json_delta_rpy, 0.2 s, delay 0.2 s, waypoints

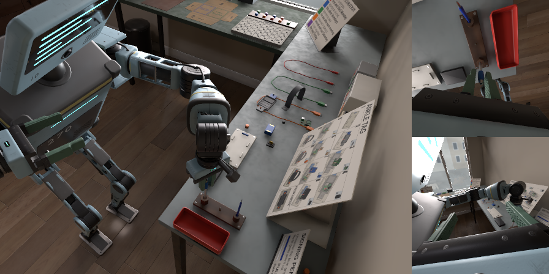R 345 -123 360, 26 96 -7, 96 -25 12, 110. L 604 64 117, 0 -1 -100, -44 -90 1, 20. Camera 798 -313 806, -32 58 -75, 85 53 5

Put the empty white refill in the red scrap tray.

{"right": {"position": {"x": 0.1, "y": 0.0, "z": 0.0}}, "left": {"position": {"x": -0.2, "y": -0.9, "z": 0.1}, "rotation": {"roll": 0.5, "pitch": 0.0, "yaw": -52.0}}}
